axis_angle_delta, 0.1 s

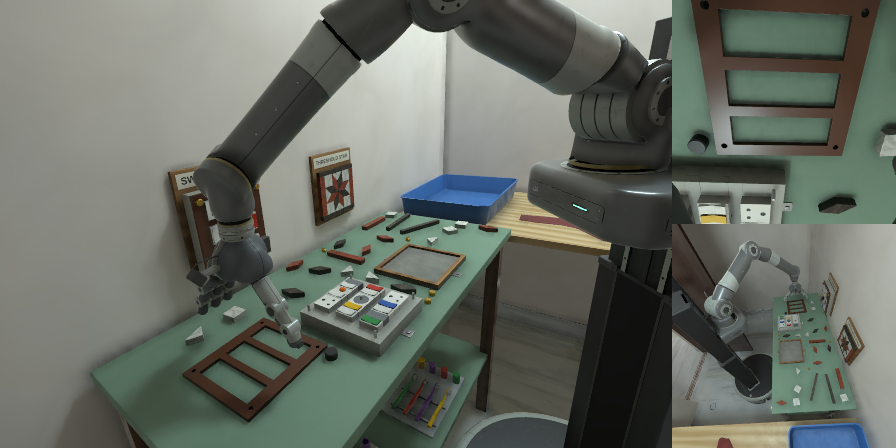R 719 45 915, 3 -2 -100, 80 -60 3, 152, tips 0 -112 163, 30 110 164, 0 111 164, -30 111 164. Base. Camera 532 602 1291, 2 -94 -33, -100 0 -8

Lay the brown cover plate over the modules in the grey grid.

position: 0.0 0.0 -2.1; thumb: 0.0 0.0 -0.1; index: 0.0 0.0 0.0; middle: 0.0 0.0 0.0; ring: 0.0 0.0 0.0
base: 0.0 0.0 0.0
